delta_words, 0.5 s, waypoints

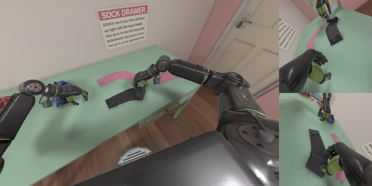R 1 460 398, -5 100 0, -98 -5 20, 27, tips 15 26 124, 21 68 125, 4 68 125, -12 69 122, -28 71 110. L -362 491 316, 0 100 1, -76 1 -65, 38, tips 15 -20 124, 21 -73 125, 4 -73 126, -12 -73 122, -28 -76 109. Base. Head -18 52. Camera 723, 0 79 61, 100 0 0

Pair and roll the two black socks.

R right 18 down 46 near 4 tipaway 2 cw 1 tipleft 10 open 1t500499500i500500500m500500500l500500500 L right 1 tipaway 0 open 1t500500500i500500500m500500499r500500500l500500500 B500500500
